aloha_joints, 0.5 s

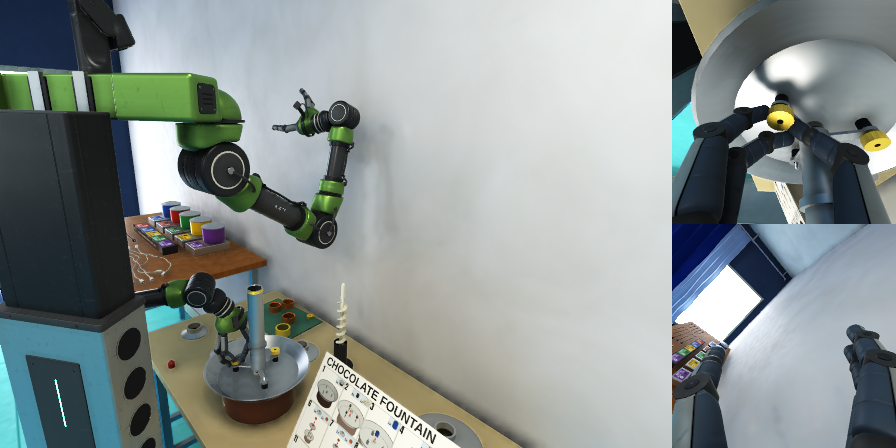R joints 31 51 116 101 -108 24, 566 -245 825, 62 73 29, 33 -58 75, 126, tips 0 -75 146, 12 74 147, -12 74 147. L joints -75 -7 107 -12 -60 -138, 179 -202 131, -19 -21 -96, 75 -66 0, 5, tips 0 13 143, 12 -22 147, -12 4 137. Torso joints 675. Base. Camera -674 -650 810, 94 18 -28, 20 -98 2
[-1.315, -0.114, 1.871, -0.210, -1.041, -2.408, 0.04, 0.000, 0.013, 0.143, 0.012, -0.022, 0.147, -0.012, 0.004, 0.137, 0.545, 0.887, 2.022, 1.771, -1.884, 0.427, 1.00, 0.000, -0.075, 0.146, 0.012, 0.074, 0.147, -0.012, 0.074, 0.147, 0.675, 0.000, 0.000, 0.000]

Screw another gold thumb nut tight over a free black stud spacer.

[-1.306, -0.122, 1.880, -0.194, -1.033, -2.439, 0.00, 0.000, -0.014, 0.126, 0.012, 0.011, 0.132, -0.012, 0.007, 0.136, 0.546, 0.887, 2.022, 1.771, -1.884, 0.427, 1.00, 0.000, -0.075, 0.146, 0.012, 0.074, 0.147, -0.012, 0.074, 0.147, 0.675, 0.000, 0.000, 0.000]
